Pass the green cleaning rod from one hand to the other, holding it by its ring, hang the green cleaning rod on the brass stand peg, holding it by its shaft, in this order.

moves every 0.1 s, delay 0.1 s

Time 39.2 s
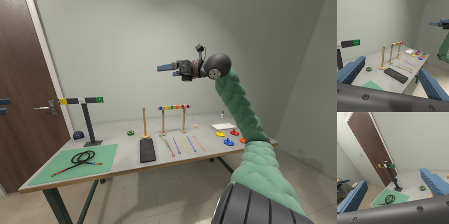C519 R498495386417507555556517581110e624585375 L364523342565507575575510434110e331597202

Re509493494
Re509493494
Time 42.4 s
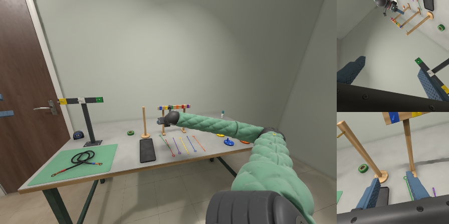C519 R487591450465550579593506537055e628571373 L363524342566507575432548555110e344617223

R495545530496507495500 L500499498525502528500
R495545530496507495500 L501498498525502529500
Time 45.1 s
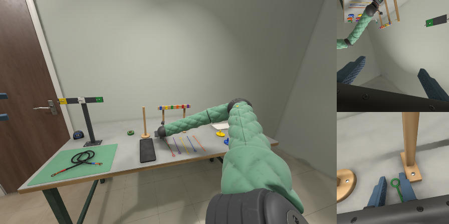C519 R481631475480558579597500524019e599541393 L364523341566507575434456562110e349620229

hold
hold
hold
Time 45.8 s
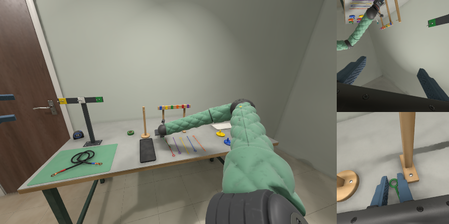C520 R482623472479561577597502524020e605542389 L369526345568509573438454563085e351621231

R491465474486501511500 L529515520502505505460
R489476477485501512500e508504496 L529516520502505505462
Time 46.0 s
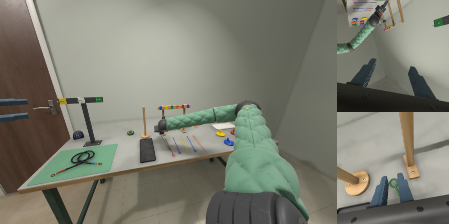C520 R480616467475566571597512523015e609544387 L375529350570510571442451565047e353623235

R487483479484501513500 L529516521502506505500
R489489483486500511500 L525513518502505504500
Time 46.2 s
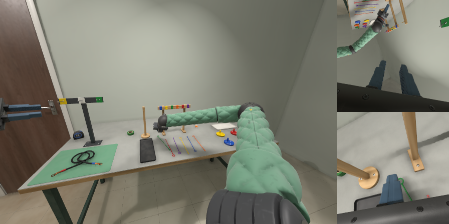C520 R478613464471570565596520521000e610545387 L379532353572511569445448566030e354623237

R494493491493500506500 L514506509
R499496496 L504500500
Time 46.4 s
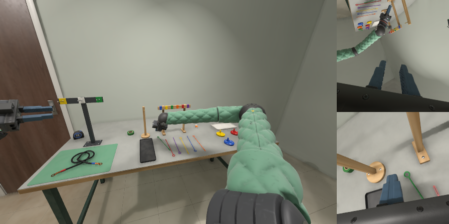C520 R476611460466573559594529518000e612547385 L384535357574512566449446567030e357624241

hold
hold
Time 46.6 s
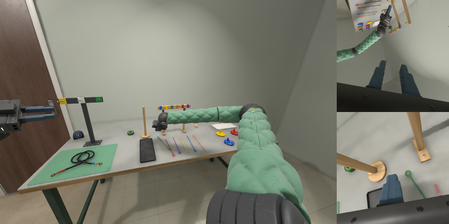C520 R476611460466573559594529518000e612547385 L384535357574512566449446567030e357624241

hold
R501501500501503498540
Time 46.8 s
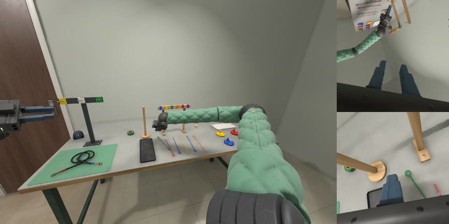C520 R476611460466573559594529518000e612547386 L384535357574512566449446567030e357624241

R502504501503506496540
R502508502505509493540 L500499498
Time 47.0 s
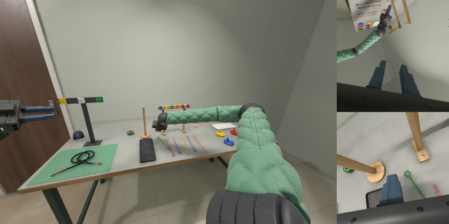C520 R476612461470573561595527515017e609544387 L384535357574512567449446567030e357624241

R502510503506511492529
R502511504506513491500
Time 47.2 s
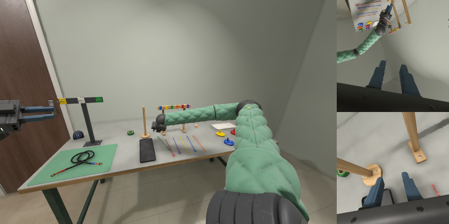C520 R476614461477572565597522510045e607542388 L384535357574512567449446567030e357624241

R503511504506513491500
R503510504506512491500
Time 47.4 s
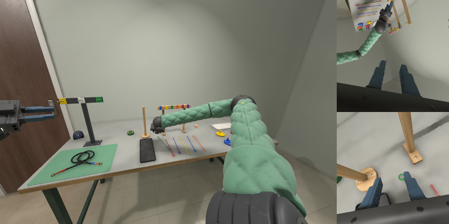C520 R477618463490570571599514500046e597533392 L384535357574512567449446567030e357624241

R504510503506512491500
R503509502506511492500
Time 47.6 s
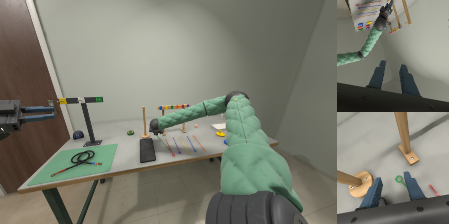C520 R477620464498568573599510494046e593531393 L385535357574512567449446567030e357624241

R502508501505510493500 L500498498
R502505501504508494500
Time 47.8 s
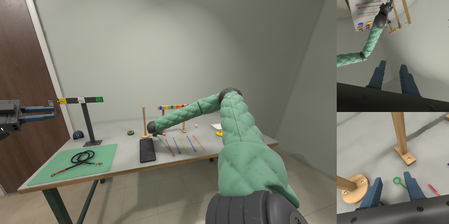C520 R478622464507565576599505486046e585527395 L385535357574512567449446567030e357624241

R502502500502505496500e474496507
R502500499501503498500
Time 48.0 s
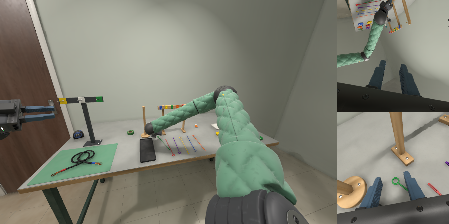C520 R478624465515562577598501481046e578525397 L385535357574512567449446567030e358624241

hold
hold
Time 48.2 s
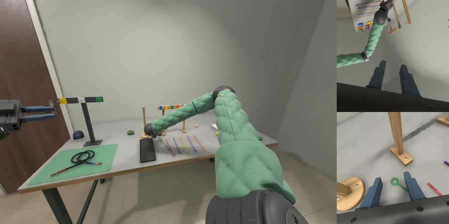C520 R479624465516562577598500480046e577525397 L385535357574512567449446567030e357624241

R500498499
hold
hold
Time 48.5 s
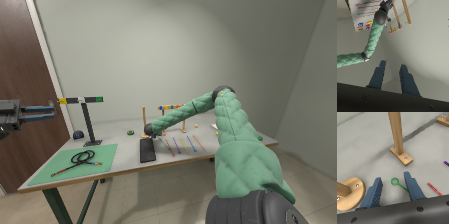C520 R478624465516562577598500480046e577525398 L385535357574512567449446567030e357624241

R501497499
R501496498
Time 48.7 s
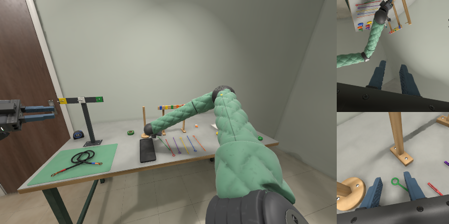C520 R478624465516562577598500480046e577525398 L385535357574512567449446567030e357624241

R501496498
hold
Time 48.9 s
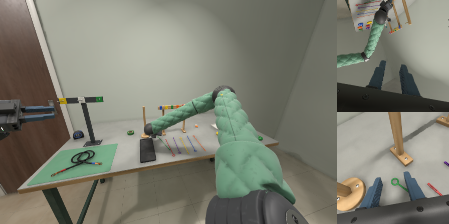C520 R479623465516562577598500480046e577525397 L385535357574512566449446567030e357624241

hold
R501501501500500500489
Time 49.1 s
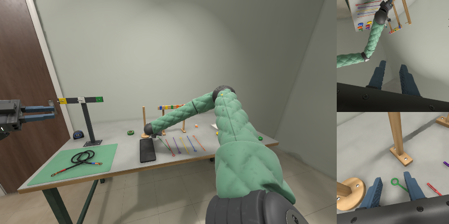C520 R479623465516562577598500480046e577525397 L385535357574512567449446567030e357624241

R501504503
R502507505
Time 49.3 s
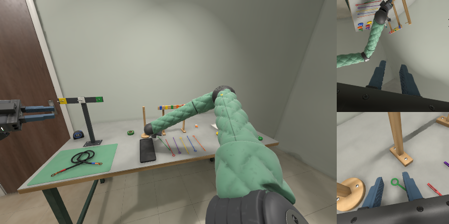C520 R479624466516562577598500480035e577525398 L385535357574512567449446567030e357624241

R502510506
R502511504
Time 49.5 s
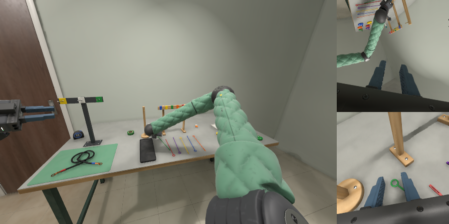C520 R479626467516562577598500480035e576525398 L385535357574512567449446567030e357624241

R501509502e488506505
R501506501e488507505
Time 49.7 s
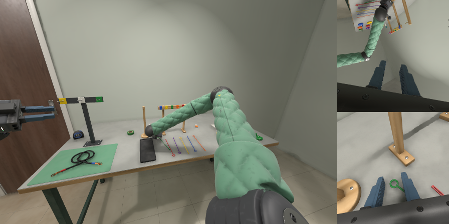C520 R479629468516562577598500480035e575527399 L385535357574512567449446567030e357624241

R501504500
hold
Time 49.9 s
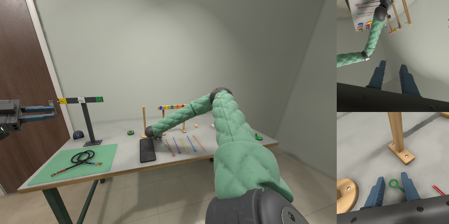C520 R479631468516562577598500479035e575527399 L385535357574512567449446567030e357624241

hold
R500500498500500500466
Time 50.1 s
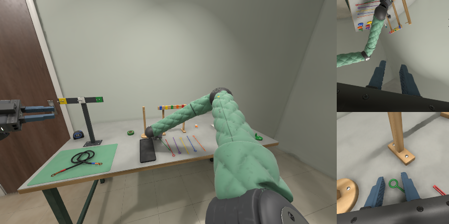C520 R479631468516562577598500480035e574528399 L385535357574512567449446567030e357624241

hold
hold
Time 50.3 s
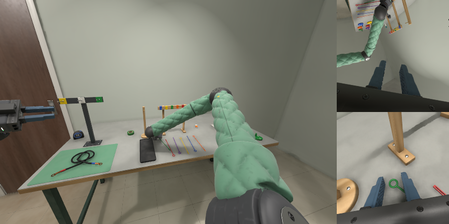C520 R479631468516562577598500479034e574527399 L385535357574512567449446567030e357624241

hold
hold
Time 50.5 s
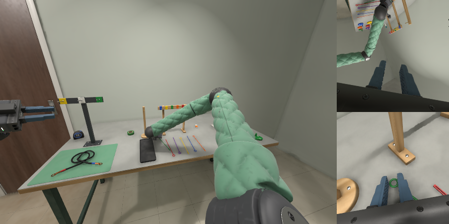C520 R479631468516562577598500479019e574527399 L385535357574512567449446567030e357624241

hold
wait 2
R502487495 L506501503502501502500
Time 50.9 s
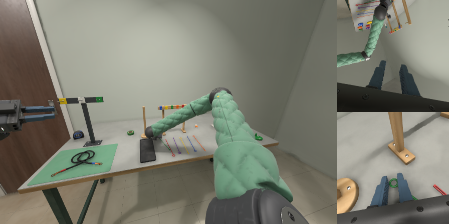C520 R479631468516562577598500479019e574527399 L385535357574512567449446567030e357624241

R502474490499499501500 L512505507504503504500
R499461484496498505500 L519508512506505506500
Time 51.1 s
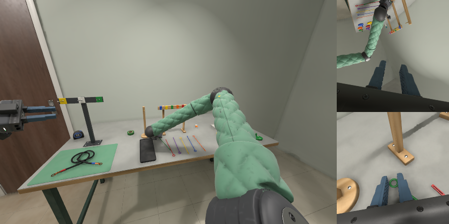C520 R480626466515562577598500480019e578526398 L387536359575513565451443566030e359625242

R496457479493498510500e531501490 L522510514507506507500
R492462479490497514500e533508490 L525511516508506508500
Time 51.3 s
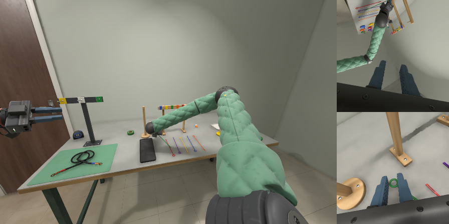C520 R479620464512565575598504481019e581526396 L390538361576513563456439566030e360625244

R489472481489496515500e527512492 L524513517508506508500
R487481484489495516500 L523513517507506508500
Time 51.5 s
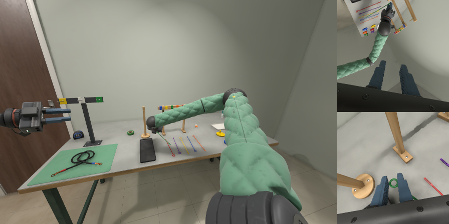C520 R476612459500573568597515483019e592529393 L396541366579514560464432563030e363626249

R487484485488495516500 L523514517507506508500
R487484485488495516500 L524512517507506508500
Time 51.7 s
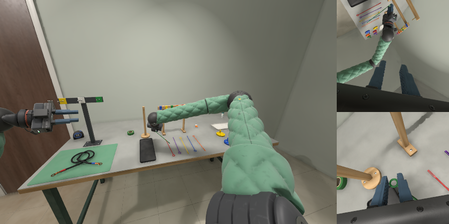C520 R473609456489578562596525485019e598533391 L401544370580516557471427561030e366626252

R487484484488496517500 L525513517508506508500
R488484485489496516500 L524512516508506508500
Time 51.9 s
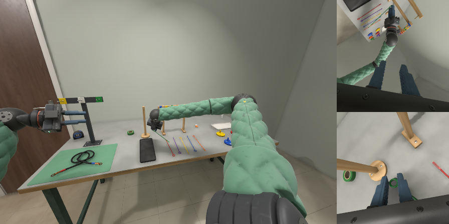C520 R471607453481581556594532485019e601534390 L405547373582518555476423559030e368626254

R488485485489495516500 L523513516508506508500
R487484484488495516500 L523512517508506508500
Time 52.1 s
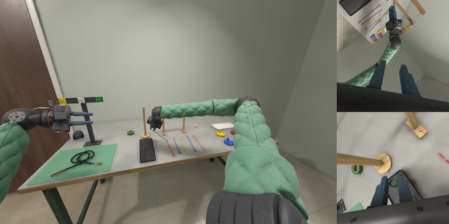C520 R469604450470582549590542485019e604538388 L410550377583519552484418556030e370627257

R487484485488495516500 L523512517507506508500
R487484485489496516500 L523512517507506508500
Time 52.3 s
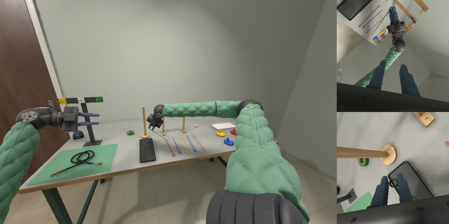C520 R465600447456582538584552484019e609543386 L416554382584522549493414550030e374626262

R488484485489496516500 L524512516508505508500
R488483484489495516500 L524513516508505508500
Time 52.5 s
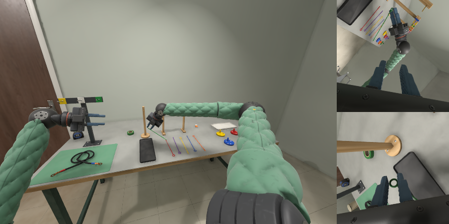C520 R462597444446579530577560481019e611546385 L421556386585524547500411546030e377626264

R488483484488495516500 L524512517508506508500
R488483484488495516500 L523513518507506508500
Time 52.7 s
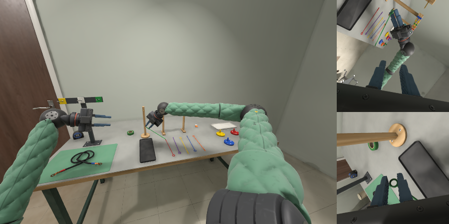C520 R460594441436574521571567478019e613549384 L426559390586526544507409540030e379625268

R488482485489495516500 L524513518507506508500
R489482484489496517500 L525514518507506508500
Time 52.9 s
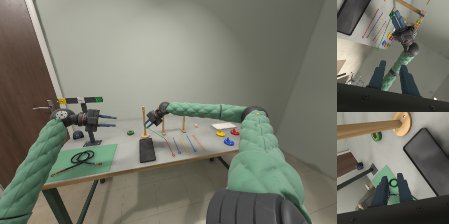C520 R457590438428568513564573475019e615551383 L431563394586529542514408535030e382624271

R489481484488496516500 L526514518508506508500
R489481484488495516500 L525514519507505507500
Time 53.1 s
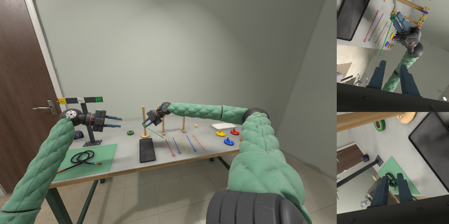C520 R455587435420560506555577470019e616552383 L436566398586532540521407529030e385622274

R489481484489495516500 L525513520506505507500
R490483485490496515500 L525513520506504507500
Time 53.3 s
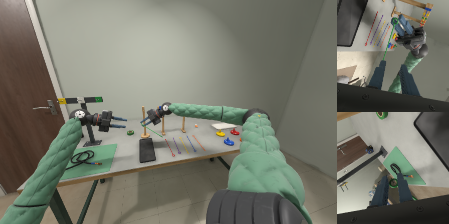C520 R452583432414550498548581465019e616553382 L441569402586534538527407524030e388621277

R492484487491496513500 L526513519506504506500
R494487490493497510500 L522511518504502504500
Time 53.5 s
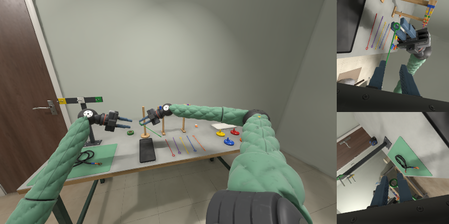C520 R451581430410543494542582461019e616554382 L446572406585536537531407521030e389620279

R496490492495498507500 L519508516502501502500
L514506511
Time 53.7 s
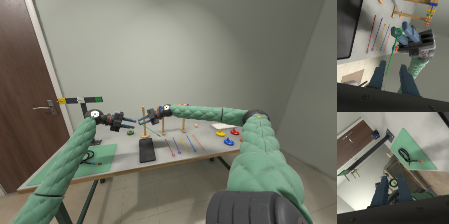C520 R449579429408537491537583458019e616554382 L450574410585538536533407518030e393619282

L510504507
L505501503
